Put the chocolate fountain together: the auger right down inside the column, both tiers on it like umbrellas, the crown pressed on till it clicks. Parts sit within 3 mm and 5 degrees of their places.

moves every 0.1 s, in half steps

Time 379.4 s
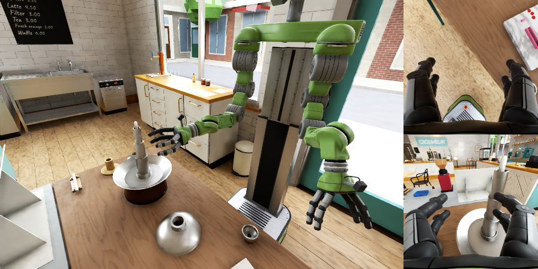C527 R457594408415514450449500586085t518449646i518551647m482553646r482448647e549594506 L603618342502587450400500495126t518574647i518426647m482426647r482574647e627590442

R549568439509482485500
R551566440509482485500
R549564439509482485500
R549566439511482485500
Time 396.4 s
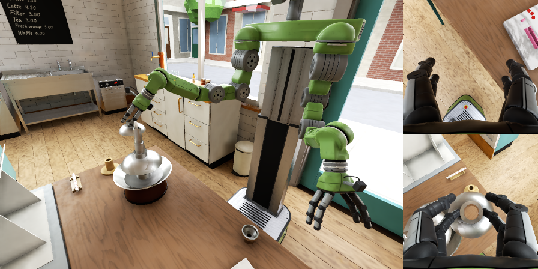C527 R412586456436576491486500599054t518465646i518535647m482529649r482472649e516563497 L603618342502587450400500495126t518574647i518426647m482426647r482574647e627590442

R526390455500494500500
R528394454500492500500
R530398450500490500500
R535406444500488500500
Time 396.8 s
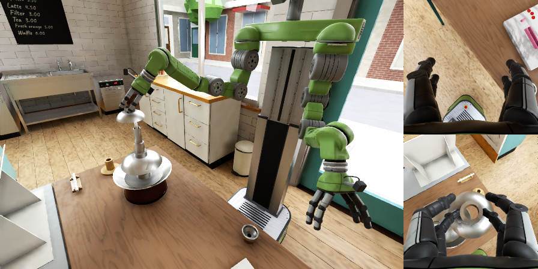C527 R418563444436576487480500598054t518465646i518535647m482529649r482472649e515552492 L603618342502587450400500495126t518574647i518426647m482426647r482574647e627590442

R540416435500486500500
R546438427501482498500
R549464419500478500500
R549494419498476499500
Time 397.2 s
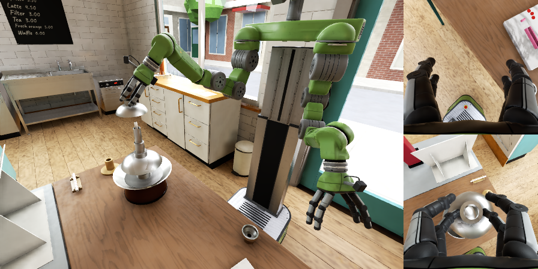C527 R426552430439576480469499595054t518465646i518535647m482529649r482472649e516544485 L603618342502587450400500495126t518574647i518426647m482426647r482574647e627590442

R547520425498478499500
R535546446500484500500
R523564466500488500500
R511564485
